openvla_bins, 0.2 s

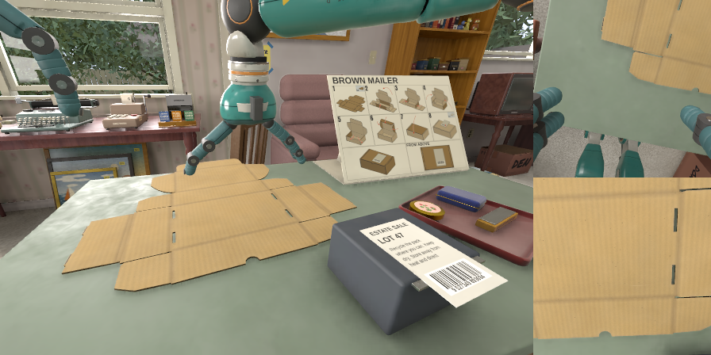R -32 -15 416, -4 87 48, 93 -15 33, 126, tips 0 -102 126, 12 101 129, -12 101 129. L -242 -55 195, 10 88 47, 85 -32 41, 100, tips 0 59 146, 12 -58 147, -12 -58 147. Base. Camera 250, 0 -92 -39

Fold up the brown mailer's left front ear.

128 128 128 128 128 128 255 128 128 128 128 128 128 128 128 128 117 133 130 131 119 119 189 128 126 128 128 130 128 128 130 128 128 128 128
